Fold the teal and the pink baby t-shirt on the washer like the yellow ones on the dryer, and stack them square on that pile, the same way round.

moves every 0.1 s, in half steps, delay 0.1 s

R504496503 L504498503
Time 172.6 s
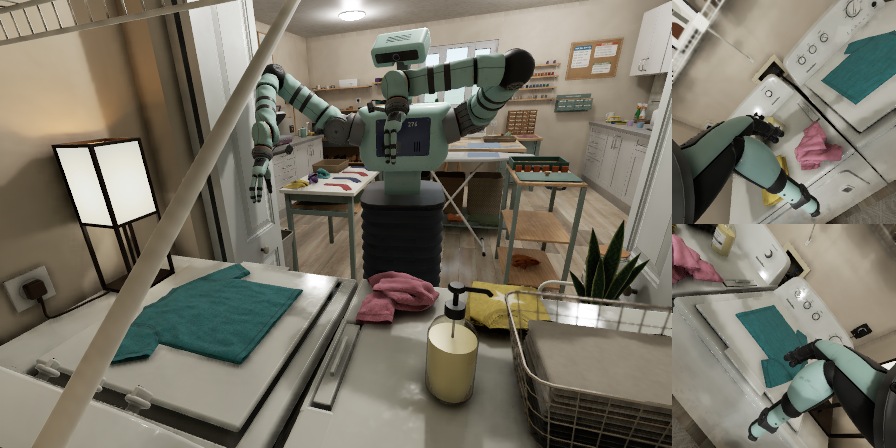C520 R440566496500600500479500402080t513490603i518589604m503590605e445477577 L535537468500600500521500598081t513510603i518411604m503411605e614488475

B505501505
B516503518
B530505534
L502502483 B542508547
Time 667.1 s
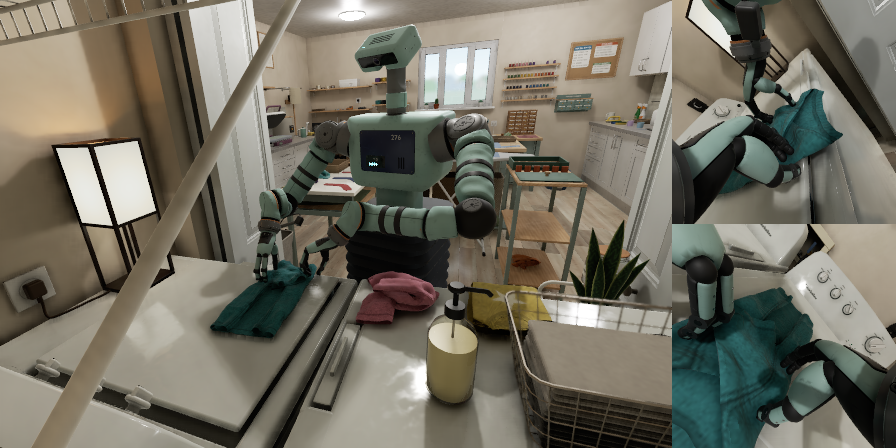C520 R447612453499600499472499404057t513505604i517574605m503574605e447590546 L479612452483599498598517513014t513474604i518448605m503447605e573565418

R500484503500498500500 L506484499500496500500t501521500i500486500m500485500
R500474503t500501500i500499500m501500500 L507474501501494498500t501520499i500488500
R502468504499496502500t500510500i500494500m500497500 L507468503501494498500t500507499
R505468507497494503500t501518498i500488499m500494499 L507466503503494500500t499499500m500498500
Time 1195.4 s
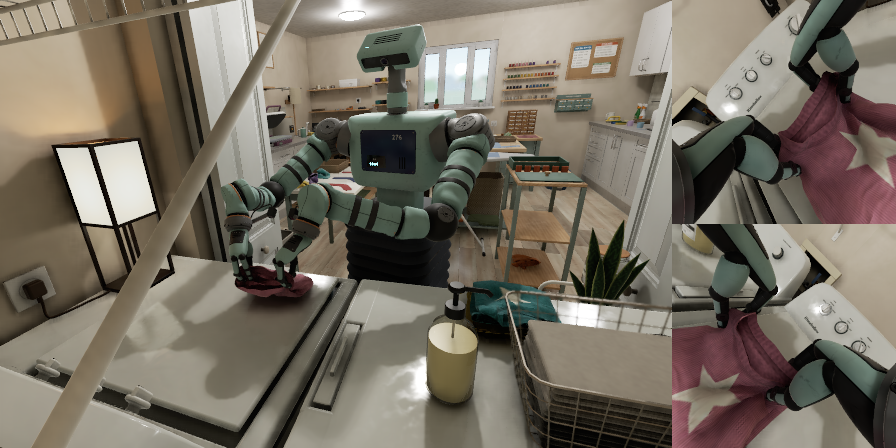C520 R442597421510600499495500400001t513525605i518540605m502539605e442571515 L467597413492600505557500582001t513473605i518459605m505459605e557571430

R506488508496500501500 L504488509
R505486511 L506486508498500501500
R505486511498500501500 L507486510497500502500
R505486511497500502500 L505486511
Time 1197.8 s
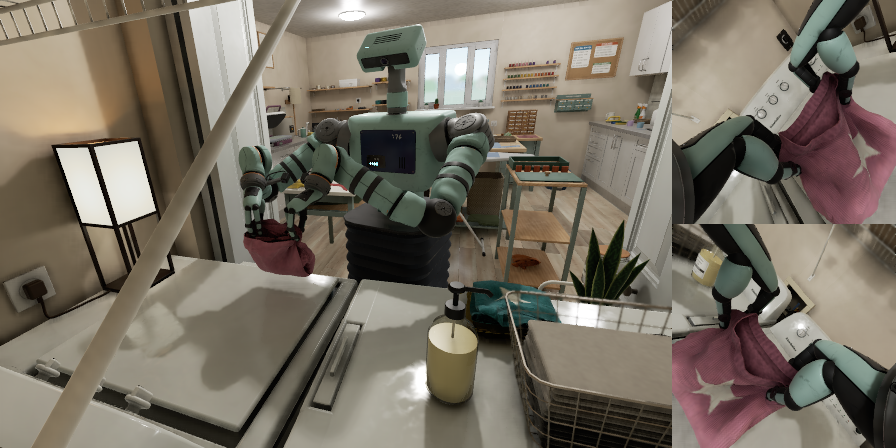C520 R448573435503598483496483402001t513526605i518540605m502539605e435570529 L472573427486598489557517581001t513473605i518459605m505459605e555568428

R505468489 L504468492
R505466489 L506466491497500499500
R506468491497498499500 L507470493497498499500
R505472494 L505472494
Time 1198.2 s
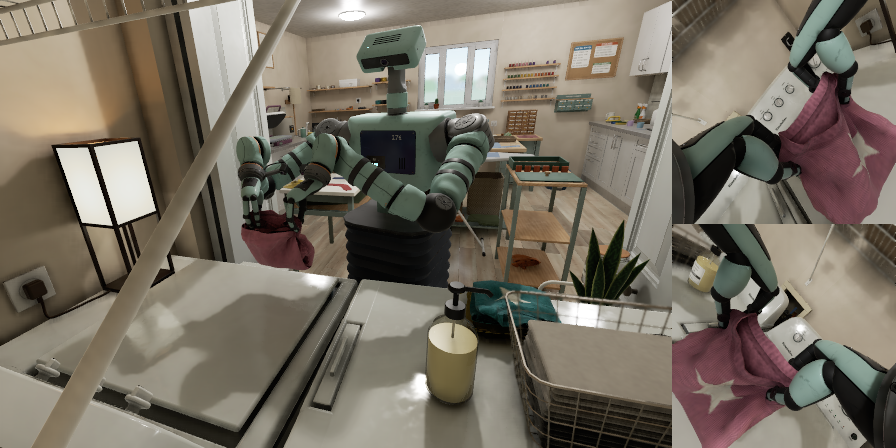C520 R448567433503598482497482402001t513526605i518540605m502539605e433566525 L473567425486598487556518581001t513473605i518459605m505459605e554563426

R504472492 L505474494498498501500
R504474492498498501500 L505474494498498501500
R506476491 L505476494498498501500
R504478492498498501500 L505478494
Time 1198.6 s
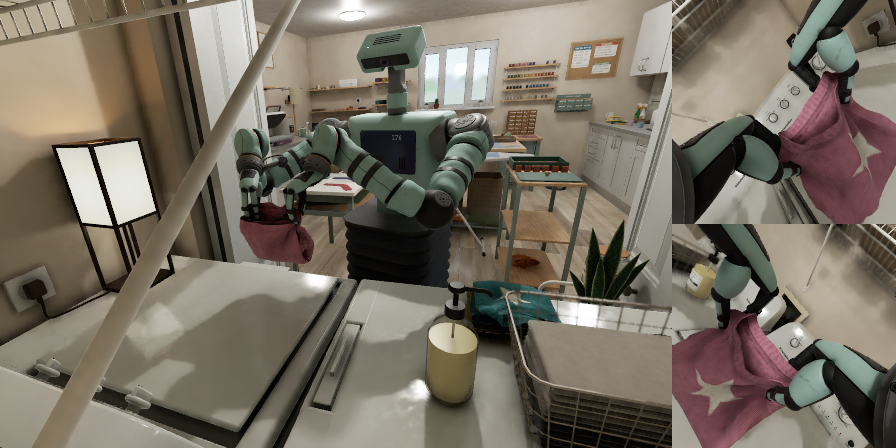C520 R449562431504598480498481402001t513526605i518540605m502539605e433563523 L473562423486598486555519582001t513473605i518459605m505459605e553561426

R504480492 L505480494498498501500
R504480492 L505480494
R505482494500498500500 L504482495500498500500
R505484494e505498487 L505484497500498500500
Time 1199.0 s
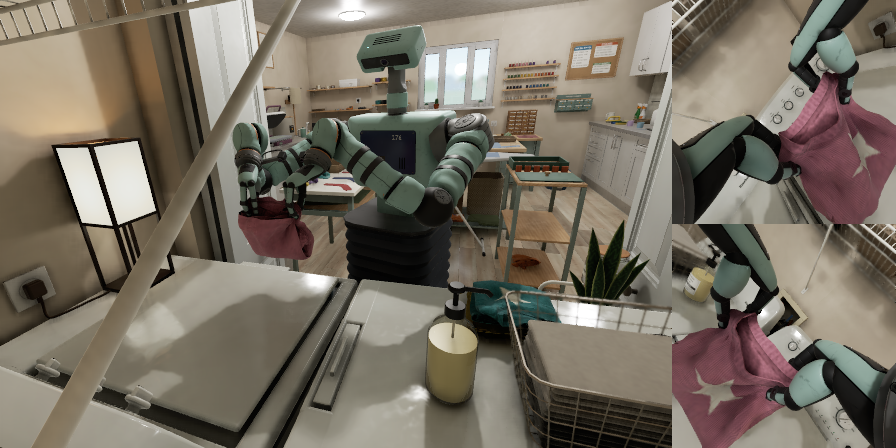C520 R449558429503598480499480402001t513526605i518540605m502539605e432560520 L474558421486598486553520582001t513473605i518459605m505459605e552560425

R504486495498498501500 L505484497
R504488495 L505486497
R503490498
hold
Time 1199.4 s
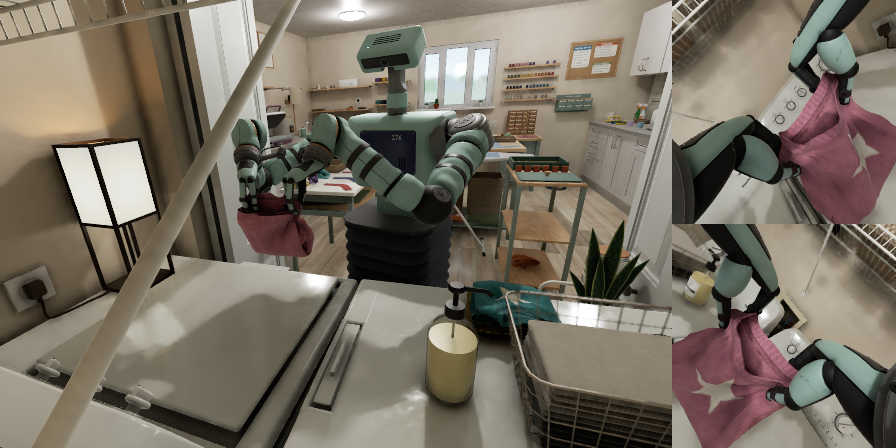C520 R450556427503598480500480402001t513526605i518540605m502539605e433559518 L474556420486598486553520583001t513473605i518459605m505459605e552558425

L503496501
hold
hold
hold
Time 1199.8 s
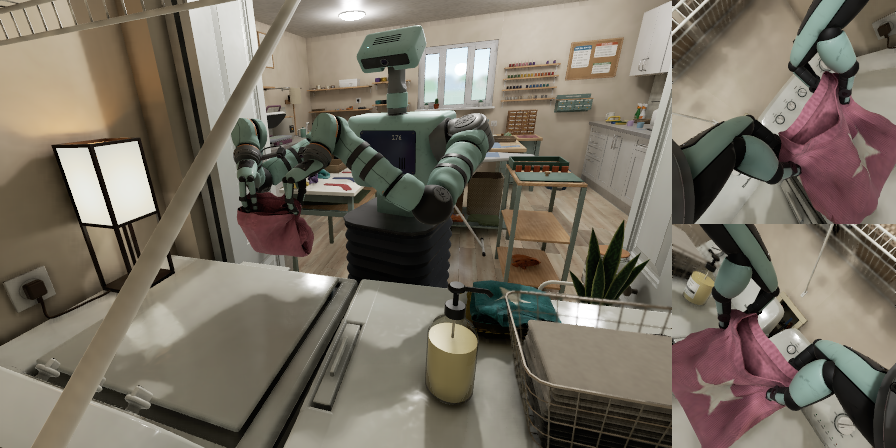C520 R449555427503598480500480402001t513526605i518540605m502539605e433559518 L474556420486598486553520583001t513473605i518459605m505459605e552558425

hold
hold
hold
hold
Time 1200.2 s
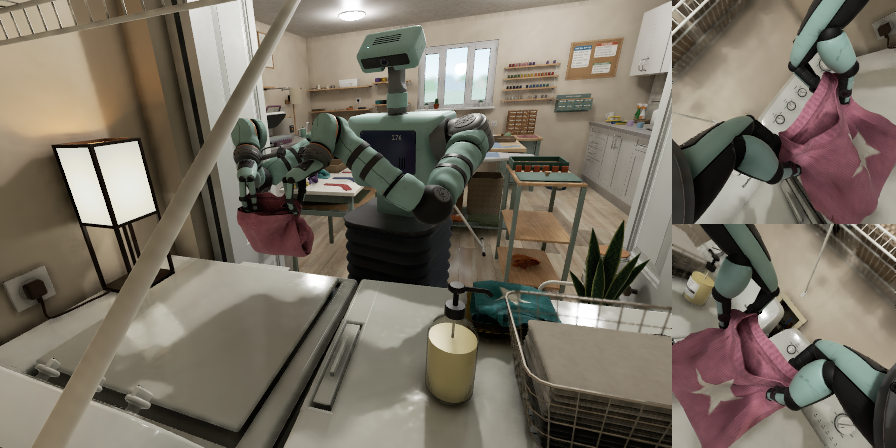C520 R449555427503598480500480402001t513526605i518540605m502539605e433559518 L474556420486598485553520583001t513473605i518459605m505459605e552558425

hold
hold
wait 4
B500500502
B499500509
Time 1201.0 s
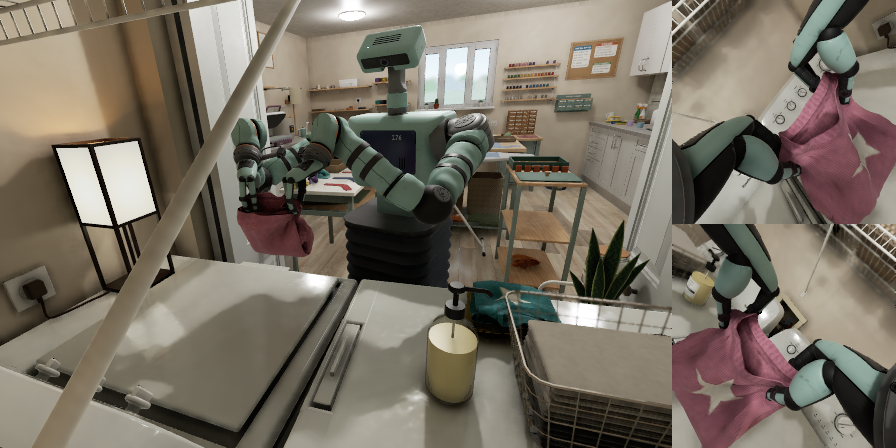C520 R450555427503598480500480402001t513526605i518540605m502539605e433559518 L474556420486598485553520583001t513473605i518459605m505459605e552558425

B497500520
B494500531
B492499542
B491499552
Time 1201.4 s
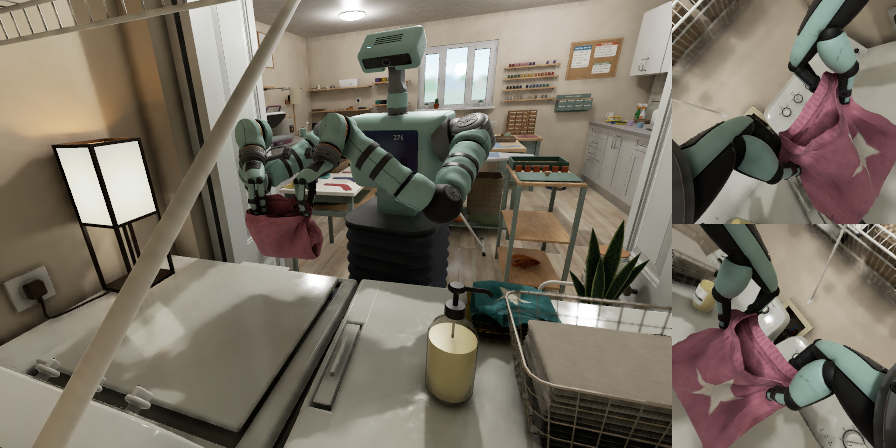C520 R457556422505598480507480402001t513526605i518540605m502539605e434559512 L482556416487598485547520586001t513473605i518459605m505459605e558558426

B490499561
B489499567
B488499572
Rm502492495 B487498575
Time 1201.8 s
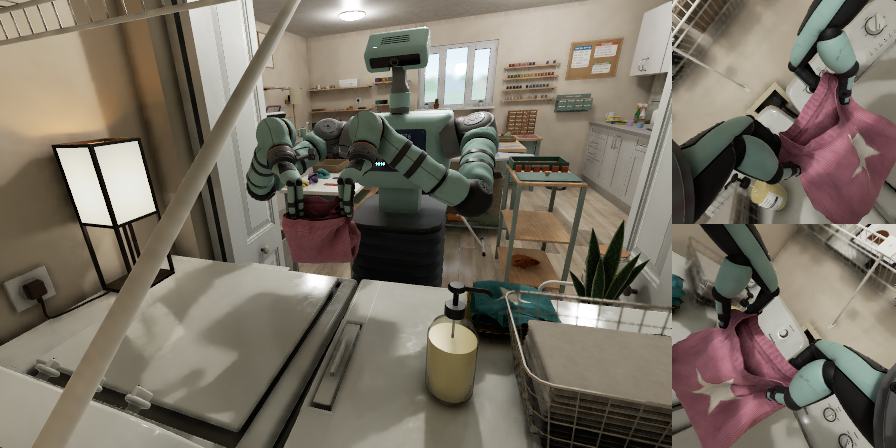C520 R481555410509598481526480406001t514526605i518540605m502539605e440559496 L506556410490598482529520593001t512473605i518459605m505459605e577558433

B486498577
B487499576
Rm500491495 B488499573
B488498569
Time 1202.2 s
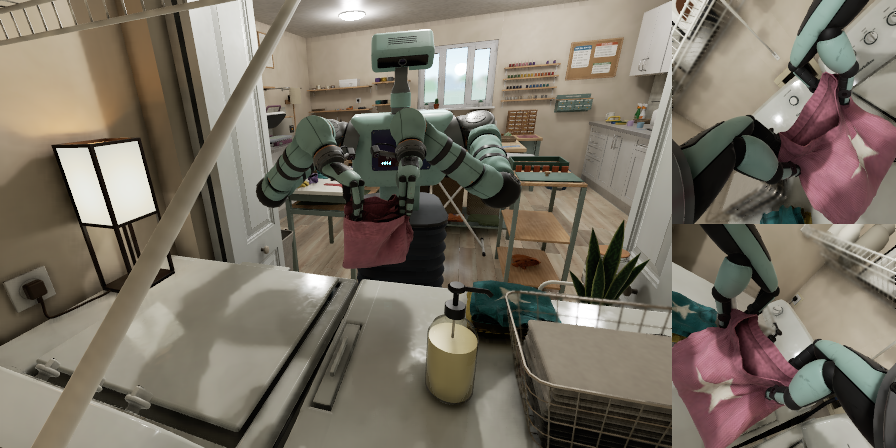C520 R511555403513598484547480414001t515526605i518540605m505539605e452559476 L536555408494598480507520598001t512473605i518459605m505459605e600558447

B489499563
B491499555
B492499547
B493499537
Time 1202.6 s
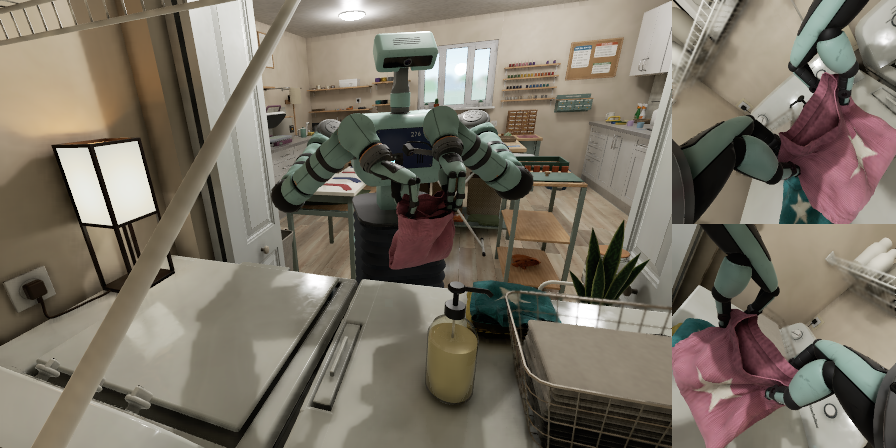C520 R536555402515598486562480424001t515526605i518540605m504538605e465559462 L560556412498598480489520597001t512473605i518459605m505459605e615558463

B496500525
B498500513
hold
hold
